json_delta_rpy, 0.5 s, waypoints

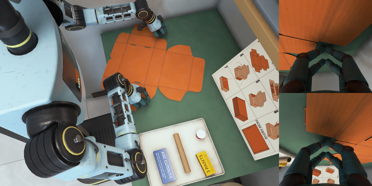R 328 0 24, 49 -10 -87, 19 98 0, 0, tips 18 -4 130, 19 7 130, -19 5 130, -19 -5 130. L 540 358 24, 51 -1 -86, 15 99 8, 0, tips 19 6 130, 19 -7 130, -19 -6 130, -19 7 130. Base. Camera 231 -365 901, 9 42 -90, 96 -29 -4

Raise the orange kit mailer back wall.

{"right": {"position": {"x": -8.7, "y": -25.4, "z": -1.2}, "rotation": {"roll": 0.0, "pitch": 0.0, "yaw": 5.5}, "grip": 0.01, "thumb": {"thumb_x": 0.1, "thumb_y": 9.6, "thumb_z": -5.0}, "index": {"index_x": 0.0, "index_y": -15.2, "index_z": -7.5}, "middle": {"middle_x": 0.0, "middle_y": -14.9, "middle_z": -7.4}, "ring": {"ring_x": 0.0, "ring_y": 14.9, "ring_z": -7.4}}, "left": {"position": {"x": -66.2, "y": 12.9, "z": -2.0}, "rotation": {"roll": -0.1, "pitch": 0.3, "yaw": 0.1}, "thumb": {"thumb_x": 0.0, "thumb_y": -2.9, "thumb_z": -0.2}, "index": {"index_x": 0.0, "index_y": 3.0, "index_z": -0.8}, "middle": {"middle_x": 0.0, "middle_y": 3.7, "middle_z": -1.3}, "ring": {"ring_x": 0.0, "ring_y": -3.7, "ring_z": -1.3}}, "base": {"forward": 0.1, "left": 0.1, "turn_left": 0.0}}
